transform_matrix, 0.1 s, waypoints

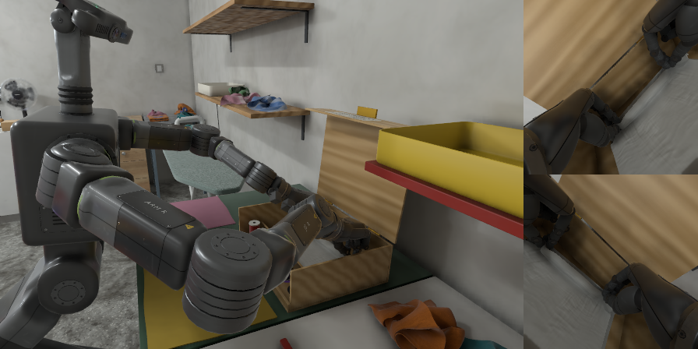R 606 -242 44, 28 7 -96, 93 25 29, 0, tips 17 44 123, 24 50 124, 6 55 127, -10 43 56, -22 42 51. L 605 -71 37, 28 -6 -96, -93 24 -28, 0, tips 16 -33 123, 23 -46 124, 6 -47 121, -10 -43 56, -22 -42 51. Base. Camera 147 -816 492, 35 88 -32, 93 -37 -1
right matrix: -0.255 0.926 0.279 0.606 0.967 0.246 0.066 -0.242 -0.008 0.287 -0.958 0.044; gripper: 0.000; thumb: 0.017 0.044 0.123; index: 0.024 0.050 0.124; middle: 0.006 0.055 0.127; ring: -0.010 0.043 0.056; little: -0.022 0.042 0.051
left matrix: -0.251 -0.927 0.277 0.605 -0.968 0.244 -0.061 -0.071 -0.011 -0.283 -0.959 0.037; gripper: 0.000; thumb: 0.016 -0.033 0.123; index: 0.023 -0.046 0.124; middle: 0.006 -0.047 0.121; ring: -0.010 -0.043 0.056; little: -0.022 -0.042 0.051
base: 0.000 0.000 0.000

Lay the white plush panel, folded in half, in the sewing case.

right matrix: -0.256 0.922 0.290 0.611 0.967 0.247 0.066 -0.243 -0.011 0.298 -0.955 0.042; thumb: 0.022 0.080 0.101; index: 0.018 0.032 0.115; middle: 0.004 0.031 0.112
left matrix: -0.243 -0.924 0.296 0.611 -0.970 0.236 -0.060 -0.072 -0.014 -0.301 -0.953 0.035; thumb: 0.020 -0.070 0.103; index: 0.016 -0.027 0.114; middle: 0.004 -0.036 0.115; little: -0.021 -0.040 0.052
base: 0.001 0.001 0.000
